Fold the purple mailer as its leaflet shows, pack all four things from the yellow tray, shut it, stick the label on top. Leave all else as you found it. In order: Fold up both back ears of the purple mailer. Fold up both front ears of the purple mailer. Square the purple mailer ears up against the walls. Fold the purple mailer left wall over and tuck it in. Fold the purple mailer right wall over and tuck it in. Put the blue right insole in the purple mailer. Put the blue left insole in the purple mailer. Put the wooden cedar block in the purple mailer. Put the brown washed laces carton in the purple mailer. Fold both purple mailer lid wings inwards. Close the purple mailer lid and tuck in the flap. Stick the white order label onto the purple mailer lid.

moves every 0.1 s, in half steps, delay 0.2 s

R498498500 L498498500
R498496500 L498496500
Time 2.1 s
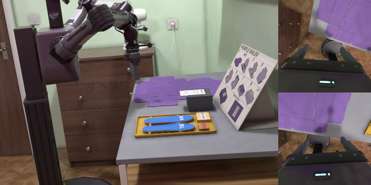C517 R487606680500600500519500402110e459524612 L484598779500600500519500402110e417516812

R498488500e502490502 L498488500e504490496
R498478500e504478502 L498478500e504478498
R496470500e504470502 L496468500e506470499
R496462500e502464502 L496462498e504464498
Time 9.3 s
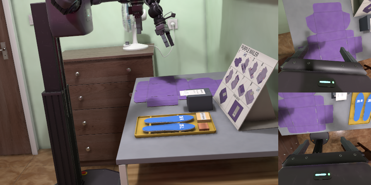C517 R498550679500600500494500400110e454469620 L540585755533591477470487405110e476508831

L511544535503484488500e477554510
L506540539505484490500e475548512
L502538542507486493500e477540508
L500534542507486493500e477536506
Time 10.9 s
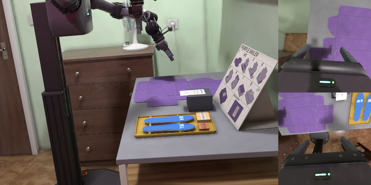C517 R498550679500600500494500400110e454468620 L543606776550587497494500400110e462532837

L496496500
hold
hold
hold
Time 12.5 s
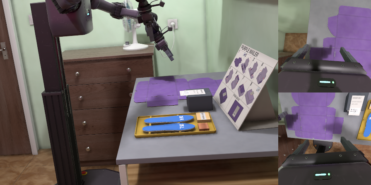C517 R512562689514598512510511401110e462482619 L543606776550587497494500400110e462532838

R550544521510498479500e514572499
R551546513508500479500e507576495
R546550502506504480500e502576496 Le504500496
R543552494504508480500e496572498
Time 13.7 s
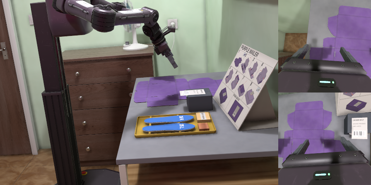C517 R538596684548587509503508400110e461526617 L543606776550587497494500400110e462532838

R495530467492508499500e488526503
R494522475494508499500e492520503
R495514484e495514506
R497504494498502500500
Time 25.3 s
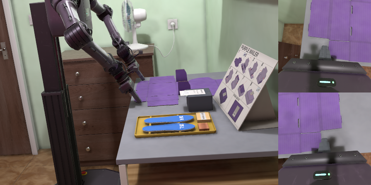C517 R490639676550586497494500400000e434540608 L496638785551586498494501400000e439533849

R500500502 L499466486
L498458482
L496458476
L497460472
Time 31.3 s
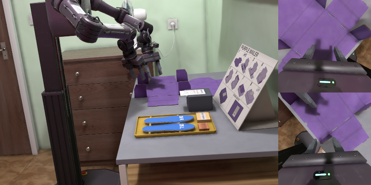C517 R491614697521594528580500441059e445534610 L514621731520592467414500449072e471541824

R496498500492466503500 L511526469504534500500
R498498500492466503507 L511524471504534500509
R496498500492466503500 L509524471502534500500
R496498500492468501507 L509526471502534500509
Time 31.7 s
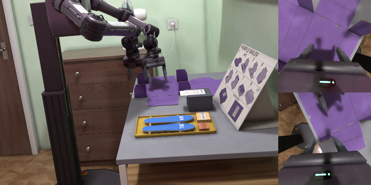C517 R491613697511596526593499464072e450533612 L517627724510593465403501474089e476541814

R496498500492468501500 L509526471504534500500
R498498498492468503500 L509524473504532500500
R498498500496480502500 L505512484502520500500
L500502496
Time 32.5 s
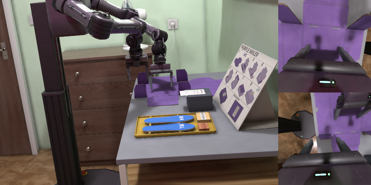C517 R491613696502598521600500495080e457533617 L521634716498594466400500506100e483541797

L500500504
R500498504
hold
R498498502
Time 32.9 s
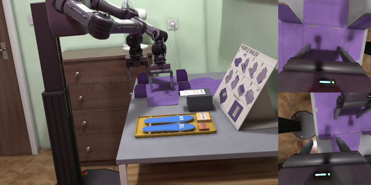C517 R491613696502598521600500494080e457533617 L521634716498594466400500506100e483541797

hold
R498502500 L498500502
R498516500 L500508500
R500532500498502502500 L500516498498500500500
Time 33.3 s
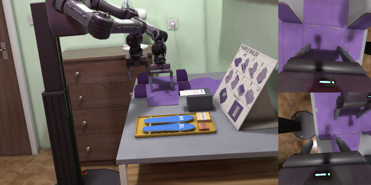C517 R491613696502598521600500494080e457533617 L521634716498594466400500506100e483541797

R500540500 L498518498
R500538500 L498516502
R504528500 L496512502
R510516501 L498512502500500500500
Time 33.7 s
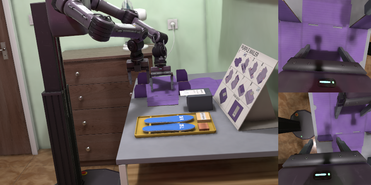C517 R491621696501598520600501493080e457535618 L521638716498594465400500506100e482542796

L498518502
R504502500 L498524502
R508504501
R514508499
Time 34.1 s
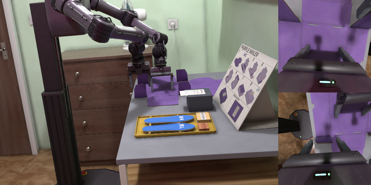C517 R492624696501598520600500493080e457537620 L521638716498594465400500506100e482543795

R520498498498500500500e515492509
R526484498496500500500
R536478497494500499500
R545478496492500499500
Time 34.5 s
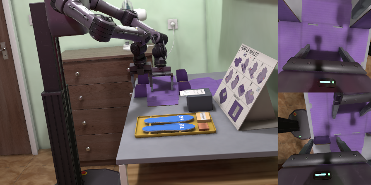C517 R495624696501598519600501494081e459536621 L521638716498594465400500506100e482543794

R553482495492502499500
R557486495494502497500
R557494495492500497500
R555502495492500497500e531482529
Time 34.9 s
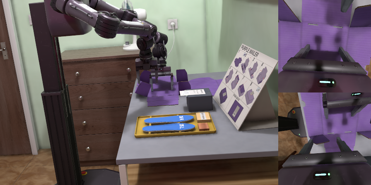C517 R503619696499599515600502493082e464534626 L521638716498594465400500506100e482543794

R553512495e530478527
R553518495
R547526494498500496500
R543530494
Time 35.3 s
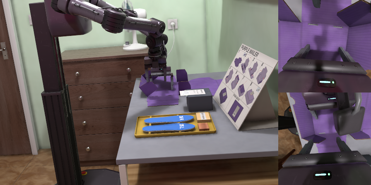C517 R515618695499599511600502494081e471530632 L521638716498594465400500506100e482543794

R535534493
R524530496
R494506497
R466482499
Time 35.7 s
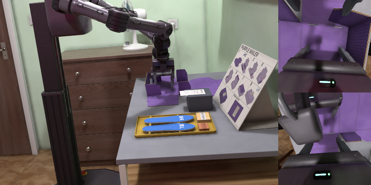C517 R524622694499599511600502493079e475530638 L521638716498594465400500506100e482543794

R452474500
R456470500
R472458501e496468476
R496450502502500498514e505456484
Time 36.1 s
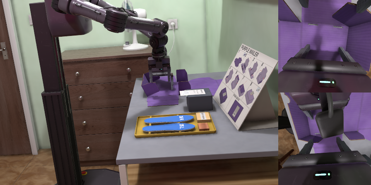C517 R517618695500599510600501494080e473530634 L521638716498594465400500506100e482543794

R536464497502500496500
R573486495503500494528
R593500493503500492500
R597510493503500492530
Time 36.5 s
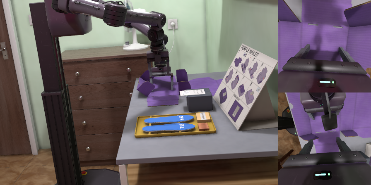C517 R520610694503599511600498493080e473523631 L521638716498594465400500506100e482543794

R593526493
R581538493500500496500
R549528496
hold
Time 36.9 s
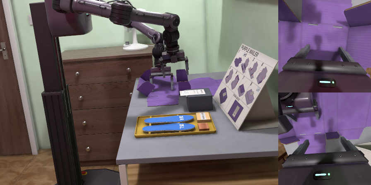C517 R541614693507599513600494493110e479523641 L521638716498594465400500506100e482543794

hold
hold
hold
hold
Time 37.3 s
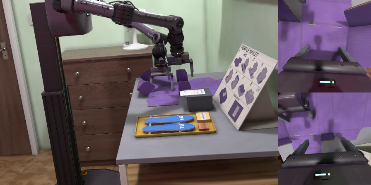C517 R545616693508599513600493493110e480524647 L521638716498594465400500506100e482543794

R502502498
R502504498
hold
hold
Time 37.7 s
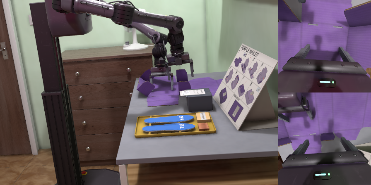C517 R545616693508599513600493493110e480524647 L521638716498594465400500506100e482543794

hold
R500514498
R500526498
R498530500502500500500
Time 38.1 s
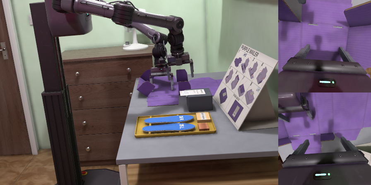C517 R546617693508599513600493493110e480525647 L521638716498594465400500506100e482543794

R498528500
R492522499
R486516501
R486512501
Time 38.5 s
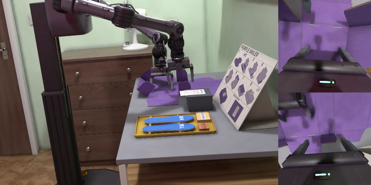C517 R545623693508599514600493493110e480528649 L521638716498594465400500506100e482543794

R488510499500500502500
R482498498499500506500
R474486502499500510500
R464480501499500516500
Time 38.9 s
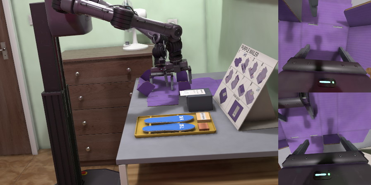C517 R542625693507599514600494493110e479529647 L521638716498594465400500506100e482543794

R458478502498500520500
R451480504498498522500e509484511
R447482503498498524500e511480513
R444488503498498526500e512482519
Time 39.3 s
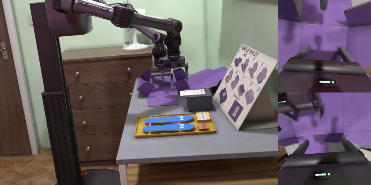C517 R536619693498599513600503493110e480527646 L521638716498594465400500506100e482543795

R444492503497500528500e512484525
R444502501500500526500e510488521
R446510501500498522500e507492515
R446520501501498516500e502498502
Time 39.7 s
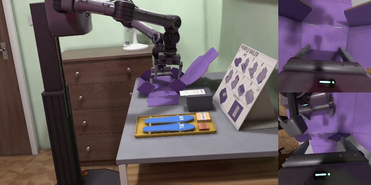C517 R527615694483598511598518493110e482522648 L521638716498594465400500506100e482543795

R450528499501500512500e502502498
R456534498501500512500e500504502
R464536497499500510500e498510504
R478534496498500500500e493512491
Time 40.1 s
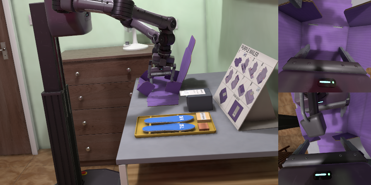C517 R517617695478597511597523493108e481519645 L521638716498594465400500506100e482543794

R492530495499500490494 L496520502
R503522494 L496502502
R511518495500502502485 L496476504502500500488e507484515
R510520497 L501444510500498500500
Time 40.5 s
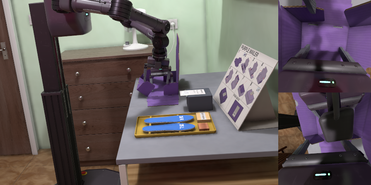C517 R513620695483598510598518494108e479519641 L521638716498594465400500506100e482543794

R502520500500500504492 L500422520500494500467
R504520500 L499414530500490500500
R504518500500500498492 L501416536500486500467
R508520501500500496500 L502436540498480500500
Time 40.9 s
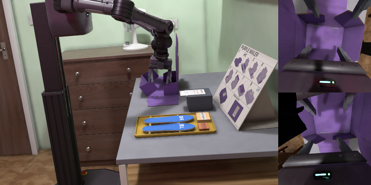C517 R515620694480597510598521494083e480519643 L521625719499594465400500503082e483538801

R508520501500500496490 L504458543498474498490
R510520499501500492500 L504480545496468498500
R506518499499500490491 L504496545496466498494
R508522499499500488500 L504502547496464498500
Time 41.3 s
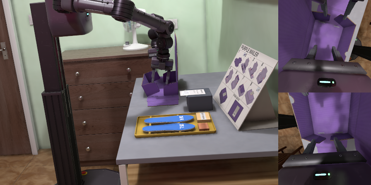C517 R518621694483598510598518493063e480520644 L522612728507593465401502485050e481534813

R506520499499500486491 L506500547496464498494
R508524499500500482500 L504502549496464498500e472496540
R504522498500500480500 L504502547496464496494
R502520498499500486500 L504502547496464496500
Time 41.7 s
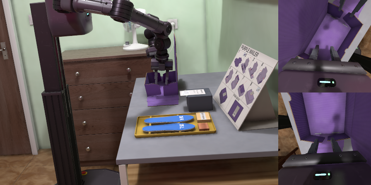C517 R520622694492599509599508493042e479520641 L523613739518592465409502458038e474535824

L506502547496464498495
L508502549498464498500
R496520500 L506502549498464498494
L504500547496464496500
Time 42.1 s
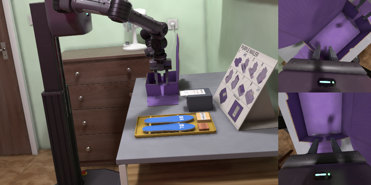C517 R521622694501600509600500493042e478520638 L524613750530591470424503435027e466534833

L504500549496464496494
L504500549496464498500
L504500549496464498495
L504500549498464496500
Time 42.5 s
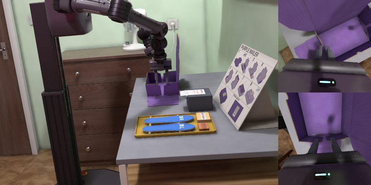C517 R521622694501600509600499493042e478520638 L525613761540589477446503416015e460533839

L504502549498464496497
L504502549496464498500
L503502551496466498495e485488515
L503510556498470498500
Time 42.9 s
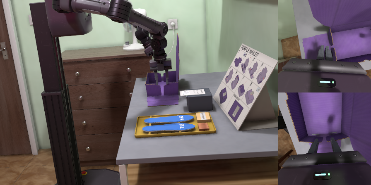C517 R521622694501600509600499493042e478520638 L525613772547587488472502404005e454532843

L504520563498476498500
L503536575498486498500
L505548581
L506556587
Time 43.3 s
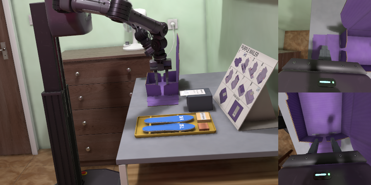C517 R521622694501600509600499493042e478520638 L526616786550586496492500400000e450530847

L506552583500500500500
L503530551
hold
L500500498
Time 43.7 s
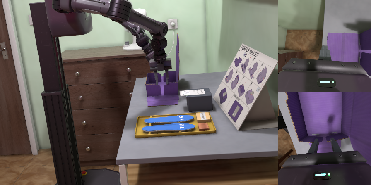C517 R521622694501600509600499493042e478520638 L527628804550586496493500400000e443528850

hold
hold
hold
L500500496
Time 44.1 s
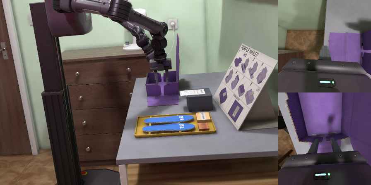C517 R521622695501600509600499493042e478520638 L527628804550586496493499400000e443528850

L501500494
L501500494
hold
hold
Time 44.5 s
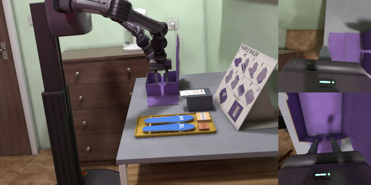C517 R521622695501600509600499493042e478520638 L528628804550586496493499400000e443528850

L500518498
L498536496502500500500
L497542494e515522485
L501538494e515518487
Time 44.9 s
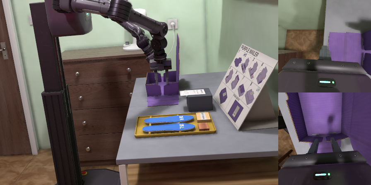C517 R521622695501600509600499493042e478520638 L528631804550586496493500400000e444529849

L501530494
L499518494
L499508490
L499506486
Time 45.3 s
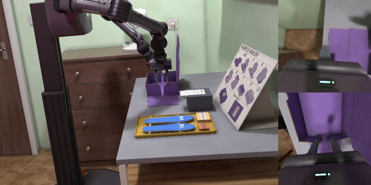C517 R521622695501600509600499493042e478520637 L528638803550586497493500400000e446533847

L498506482
L498504478
L498496480
L499486484
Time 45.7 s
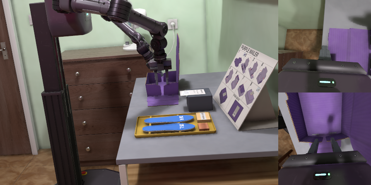C517 R521622695501600509600499493042e478520638 L527638802551586499494502400000e446534846

L501472484
L500464480
L500464476
L499466472
